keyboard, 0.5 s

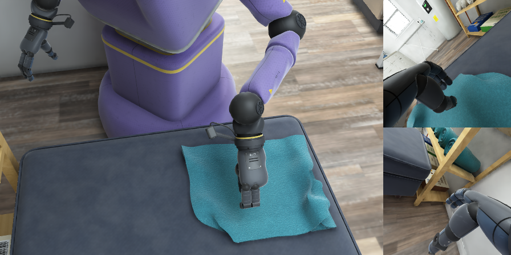R -442 824 922, 0 100 0, -57 0 -82, 83, tips 17 -11 104, 26 92 107, 7 92 107. L 123 815 477, 2 99 -11, -17 11 98, 26, tips 16 -20 105, 26 -61 107, 7 -61 107. Camera 1341, 0 77 64, 100 0 0

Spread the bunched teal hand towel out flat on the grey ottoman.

L> a80 f15 s46 k1
